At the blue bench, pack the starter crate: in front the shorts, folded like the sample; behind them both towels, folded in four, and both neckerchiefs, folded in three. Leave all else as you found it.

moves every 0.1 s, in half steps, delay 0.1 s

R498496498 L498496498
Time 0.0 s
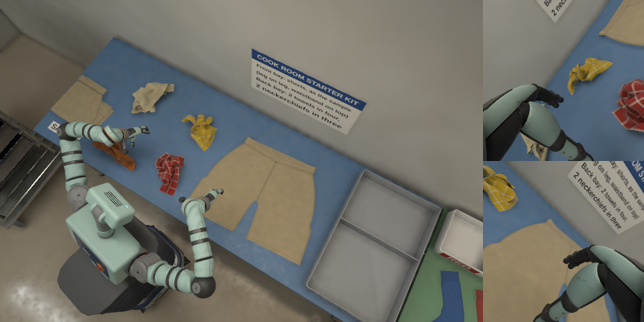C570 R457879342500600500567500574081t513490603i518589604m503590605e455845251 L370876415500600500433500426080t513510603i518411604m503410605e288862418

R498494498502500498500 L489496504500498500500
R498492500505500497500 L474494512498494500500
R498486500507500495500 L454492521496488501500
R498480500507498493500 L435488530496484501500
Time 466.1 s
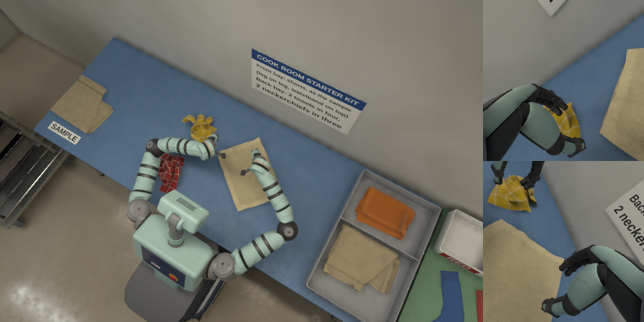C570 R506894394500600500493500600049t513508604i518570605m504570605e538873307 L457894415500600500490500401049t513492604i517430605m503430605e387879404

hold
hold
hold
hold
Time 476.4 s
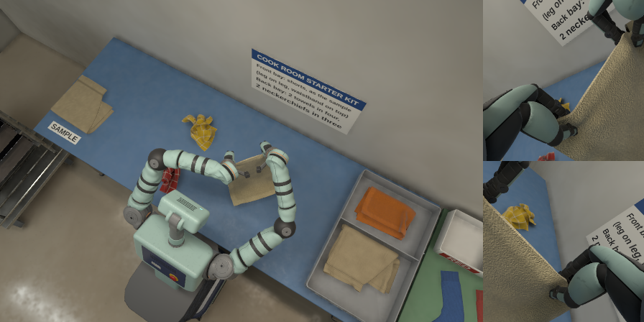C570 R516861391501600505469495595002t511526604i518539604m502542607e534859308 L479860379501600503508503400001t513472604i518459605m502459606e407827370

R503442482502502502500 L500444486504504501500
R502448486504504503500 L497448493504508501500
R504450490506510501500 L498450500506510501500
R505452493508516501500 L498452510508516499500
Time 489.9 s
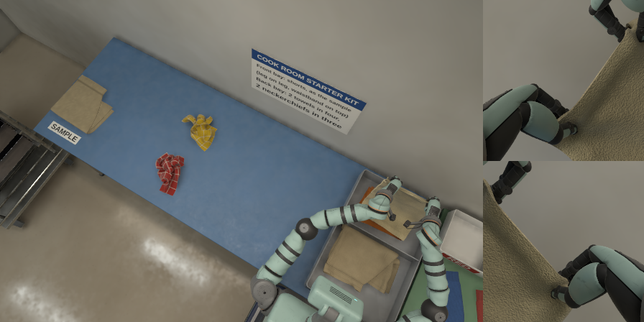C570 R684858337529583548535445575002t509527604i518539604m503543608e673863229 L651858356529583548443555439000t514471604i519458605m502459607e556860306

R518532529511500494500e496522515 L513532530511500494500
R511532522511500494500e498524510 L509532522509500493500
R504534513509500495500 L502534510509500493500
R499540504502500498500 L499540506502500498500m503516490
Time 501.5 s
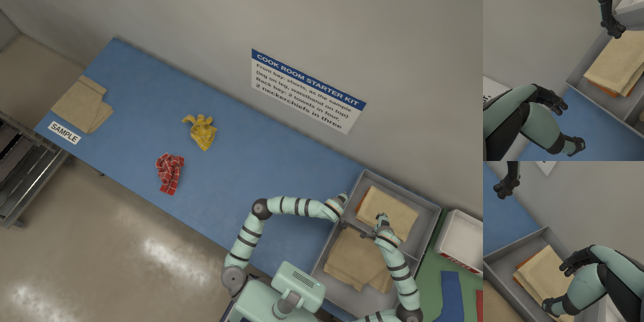C570 R627872316500600500544500590049t513509604i517570605m504570605e640855229 L589872338500600501435500424048t513491604i518430605m504430605e505859329

B491558500
B491561500
B490564500
B490566499
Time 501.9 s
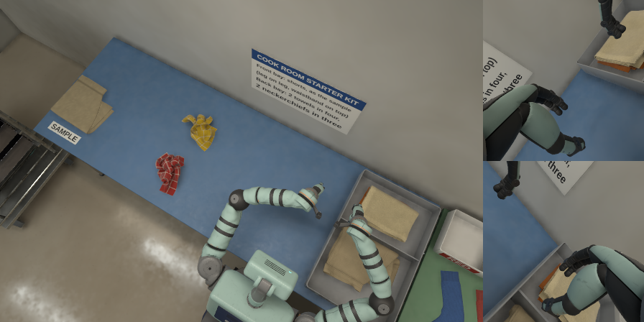C570 R605872324500600500544500590049t513509604i517570605m504570605e621855237 L567872347500600501435500424048t513491604i518430605m504430605e487859336

B490568499
B489570500
B489571500
B489571500
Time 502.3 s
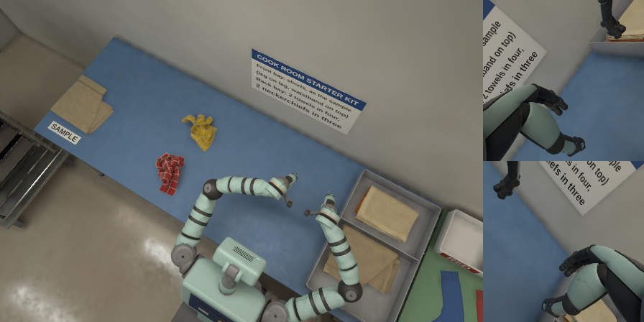C570 R576872336500600500544500590049t513509604i517570605m504570605e593855248 L539872359500600500435500424048t513491604i518430605m504430605e459859348

B489572500
B489572500
B489572500
B489572500
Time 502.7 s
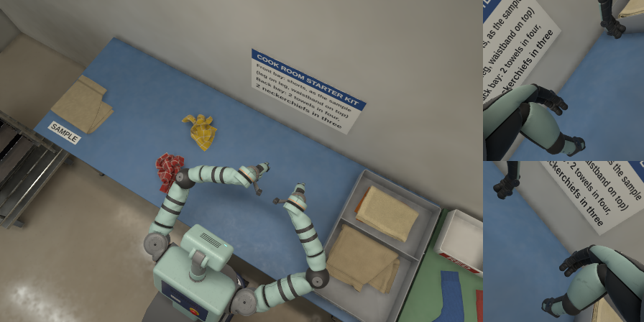C570 R546872348500600500544500590049t513509604i517570605m504570605e563855260 L509872371500600500434500424048t513491604i518430605m504430605e429859360

B489571500
B489570500
B489568500
B490566500
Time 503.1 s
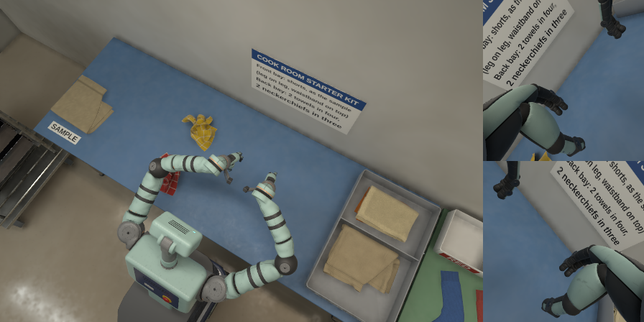C570 R516872360500600500544500590049t513509604i517570605m504570605e533855272 L479872383500600500434500424048t513491604i518430605m504430605e399859372

B490564500
B490562499
B491559500
B492555500
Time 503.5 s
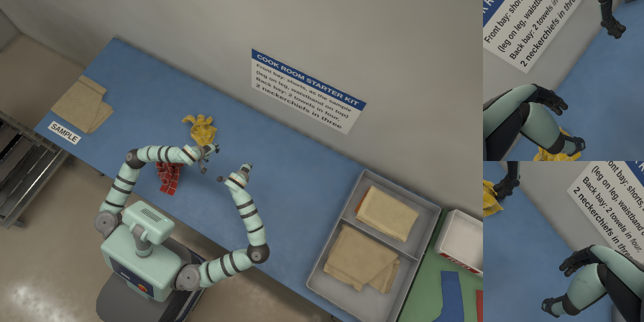C570 R490872371500600500544500590049t513509604i517570605m504570605e506855283 L453872393500600500434500425048t513491604i518430605m504430605e373859383

B492552500
B492548500
B493544500
B494540500
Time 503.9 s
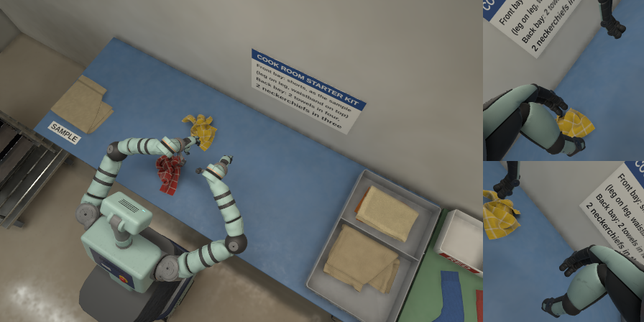C570 R469872380500600500544500590049t513509604i517570605m504570605e484855292 L431872402500600500434500425048t513491604i518430605m504430605e351859392

B495537500
B495532500
B496527500
B497522500
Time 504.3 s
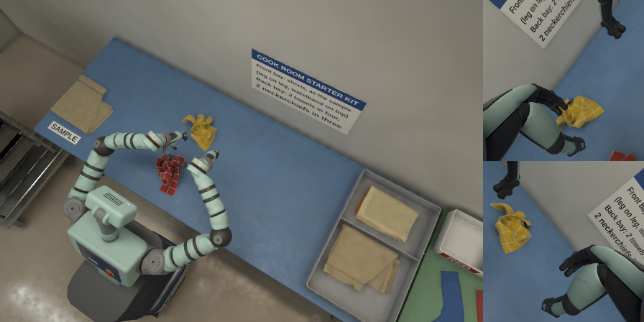C570 R454872386500600500544500590049t513509604i517570605m504570605e469855298 L417872408500600500434500425048t513491604i518430605m504430605e335859398

B497517499
B498512499
B499508500
hold
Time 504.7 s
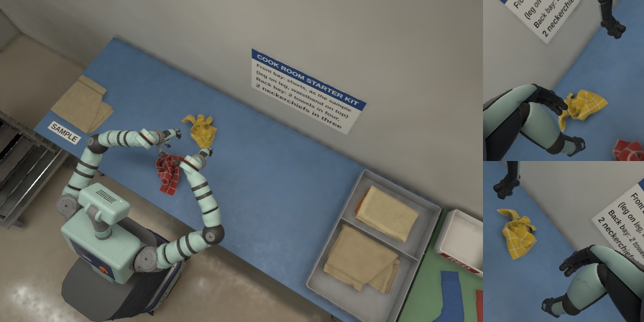C570 R448872388500600500544500590049t513509604i517570605m504570605e462855301 L410872411500600500434500425048t513491604i518430605m504430605e328859401

hold
hold
hold
hold
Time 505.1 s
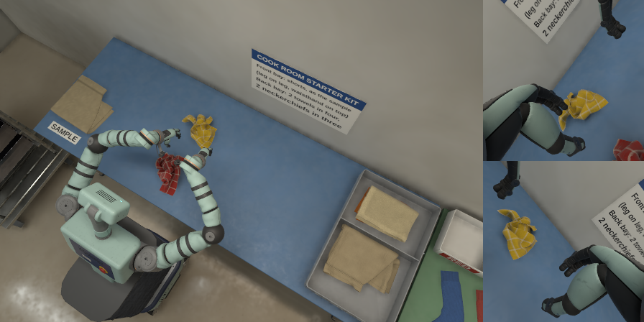C570 R448872388500600500544500590049t513509604i517570605m504570605e461855301 L410872411500600500434500425048t513491604i518430605m504430605e327859402

hold
R485500508t500504500i500496500m500497500 L483500507t500497500i500504500m500503500
R473506516t500509500i500491500m500491500 L467502515500498500500t500495500i500505500m500505500
R457514528t500512500i500488500m500488500 L452506525500496500500i500505500
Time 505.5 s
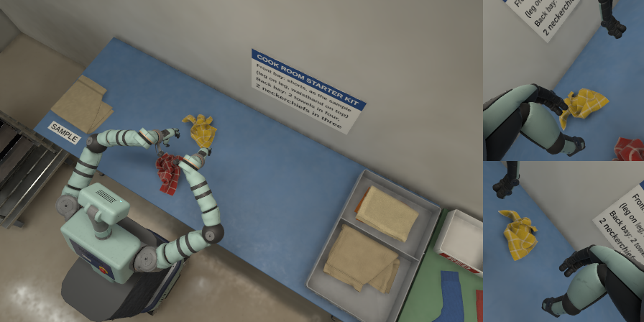C570 R446873389500600500544500590045t513510604i517568605m504568605e461855302 L408872412500600501435500424046t513490604i518432605m504431605e326859402

R448518534t500504500i500498500m500499500 L442512531500494500500t500495500i500505500m500505500
R446522534t501515497i500491498m500496498 L440514531500494500500t500496500i500505500m500505500
R448526532t500502500i500496500m500497500 L443516529498496500500t500496500m500505500
R449528530i500498500m500497500 L445518526498496500500m500501500
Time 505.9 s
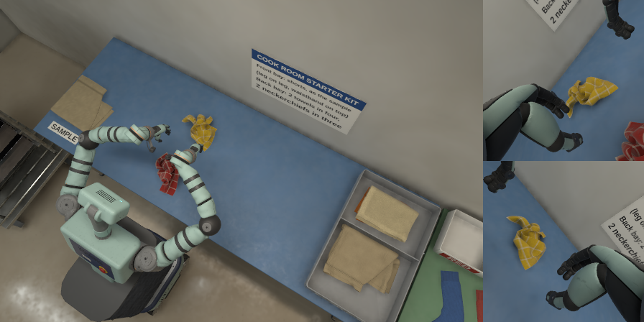C570 R436878397500600500544500590025t513523604i517559604m504561605e457856310 L396876419500600501438501422034t513485604i518438605m504437605e315861407

R451530529t501509498i500494499m500496500 L448520524500494502500t501486497i500509498m500504499
R455532527500498500500t500499500i500500501m500499500 L452520525500494502500t500499500i500501500m500501500
R458534526t500508498i500495499m500497499 L454522523500494500500t501489498i500507499m500505499
R456538525t499495501i500503501m500500501 L454528521500494500500t499505501i500496501m500499501
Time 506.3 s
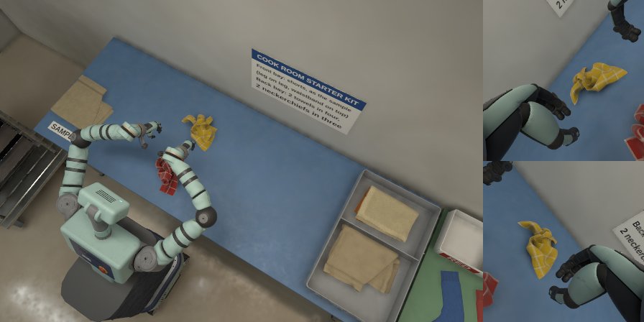C570 R425885403500600500544500590018t513526603i517555605m504557605e453857318 L385881425500600500441500419023t513478604i518443605m504440605e304865410

R454542525 L454532519500494500500
R456546525 L456536519500494500500i500495501
R458550524500500502500t500497501 L461538518500494502500
R463552518 L465538515500494502500e471532504
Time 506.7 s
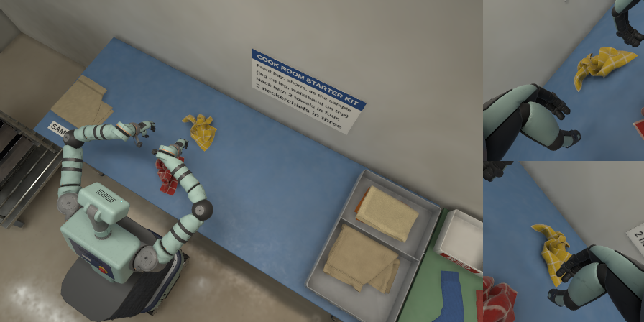C570 R414898410500600499544501590022t512522604i517557605m504557606e447862328 L375890430500600500445500416029t513481604i518440605m504439606e291871412

R472550514 L470536511500494500500
R479548505500500500500 L479530507500494500500
R486546498 L488526502500494500500
R493544495 L492522499500494500500
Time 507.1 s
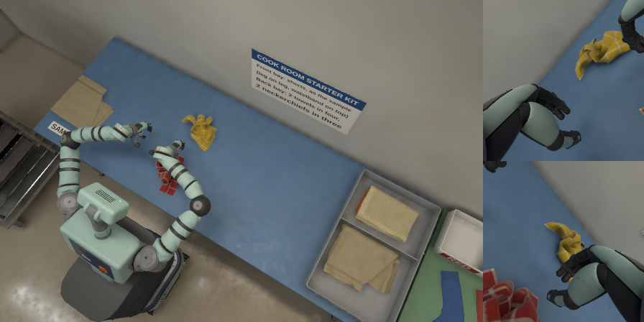C570 R409908412500600499544501590023t513521605i517557605m504557606e445867331 L370897432500600500448500414029t512481604i518440605m504439606e286875412

R495544493 L494518499
R495538493 L496512497500496502500
R495532493 L498510498
R497526493 L500506498500498500500
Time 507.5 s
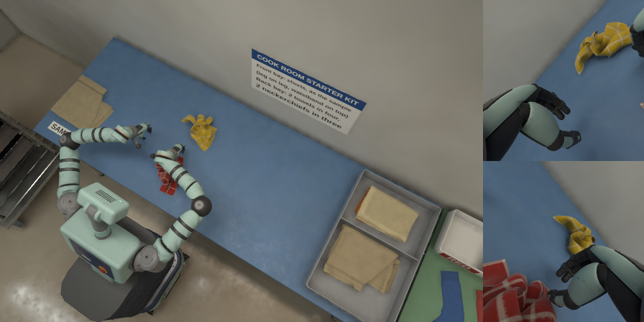C570 R408917412500600499544501590023t513521605i517557605m504557606e446872332 L369902432500600500451500413029t512481604i518440605m504439606e285877412

R499524496 L501502496
R499520496 L501500496500498500500
R499516496 L498500498
R501512496 L498498498500498500500
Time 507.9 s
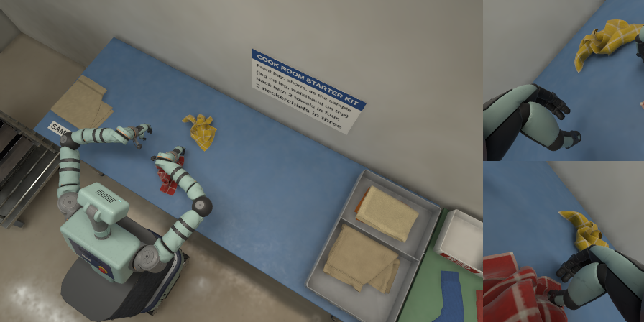C570 R408923411500600499544501590023t513521605i517557605m504557606e446875333 L369903432500600500452500412029t512481604i518440605m504439606e285877412

R501506496
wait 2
Rm500500499
hold
L503496496
L505496497
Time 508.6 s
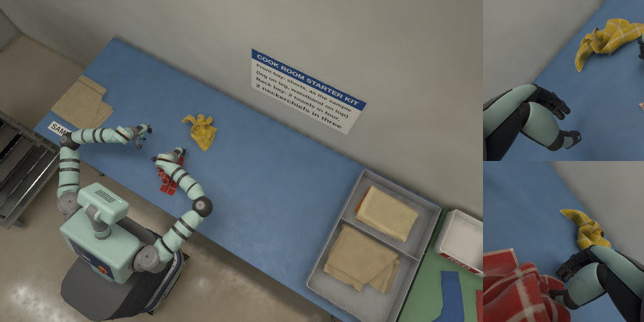C570 R408924411500600499544501590023t513522604i518557605m504557605e446876333 L369903432500600500453500412029t512481604i518440605m504439606e285877412

Ri500499500
Rm500500501
hold
Rt500503500i500497500m500498500
R499500496t500505500i500495500m500495500
Ri500494500m500495500
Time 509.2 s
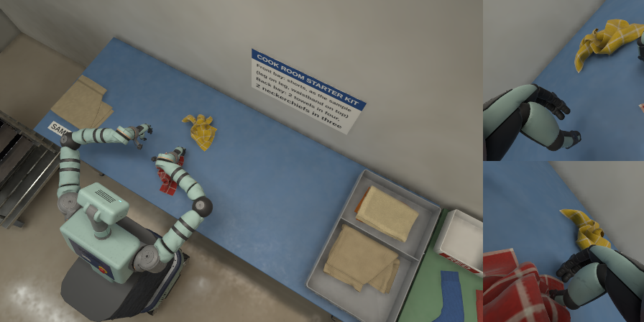C570 R408924411500600499544501590023t513522605i518557605m504557605e446876333 L369903432500600500453500412029t512481604i518440605m504439606e285877412

Rt500505500i500494500m500495500
Rt500505500i500494500m500495500
Rt500505500i500493500m500495500
Rt500505500i500493500m500495500
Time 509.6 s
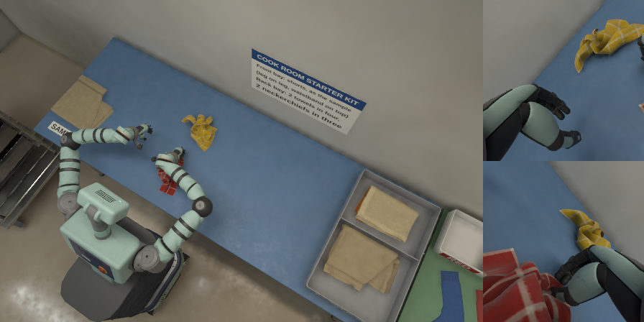C570 R408924411500600499544501590012t513527605i518552606m504551605e446876333 L369903432500600500453500412029t512481604i518440605m504439606e285877412

Rt500505500i500492499m500495500
Rt500505500i500491498m500495500
Rt500506500i500492498m500495500
Rt500506500m500494500
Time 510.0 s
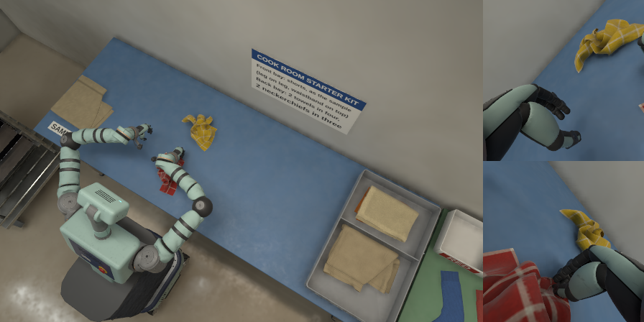C570 R408924411500600499544501590000t512532605i518544606m504545606e446876333 L369903432500600500453500412029t512481604i518440605m504439606e285877412

Rt500502499i500495498m500493499 L500498498
Rt501512496i499493497m500495497
Rt503526489i498485493m500492494
Rt505537481i497480489m501488492
